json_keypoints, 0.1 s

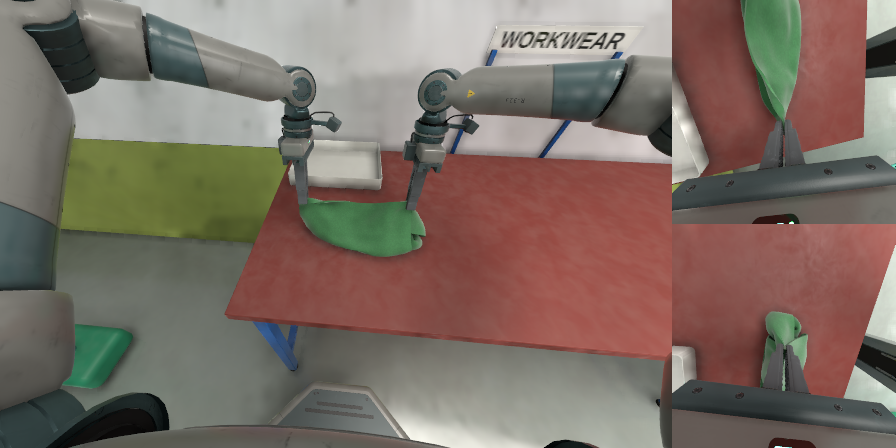R 591 -152 123, -16 1 -99, -99 1 16, 5. L 592 135 122, -17 0 -98, -98 1 17, 4. Base. Head 5 47. Camera 136 6 520, 68 6 -73, 8 -100 0
{"right": {"points": [610.9, -153.3, 241.1, 603.6, -152.5, 120.7, 578.9, -152.3, 124.8]}, "left": {"points": [613.0, 134.0, 240.1, 580.0, 134.7, 124.1, 604.1, 134.4, 119.8]}, "base": [0.0, 0.0, 0.000], "head": [0.085, 0.819]}

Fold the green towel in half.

{"right": {"points": [637.0, -152.4, 211.7, 620.9, -152.1, 92.4, 601.3, -151.9, 96.7]}, "left": {"points": [638.2, 133.8, 210.7, 599.5, 134.0, 96.5, 622.5, 133.7, 91.1]}}
